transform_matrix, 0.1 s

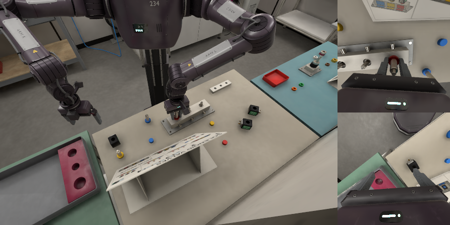R 442 -291 1003, 0 0 -100, 0 100 0, 110. L 362 116 915, 1 0 -100, 33 -94 0, 30. Base. Camera 844 86 1620, -58 -1 -81, 1 100 -2
right matrix: -1.000 0.001 0.000 0.442 0.001 1.000 0.004 -0.291 0.000 0.004 -1.000 1.003; gripper: 0.110
left matrix: 0.944 0.329 0.008 0.362 0.329 -0.944 0.001 0.116 0.008 0.002 -1.000 0.915; gripper: 0.030
base: 0.000 0.000 0.000

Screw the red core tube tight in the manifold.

right matrix: -1.000 0.001 0.001 0.442 0.001 1.000 0.004 -0.291 -0.001 0.004 -1.000 1.003
left matrix: 0.990 -0.144 0.008 0.361 -0.144 -0.990 0.006 0.115 0.007 -0.007 -1.000 0.915; gripper: 0.000
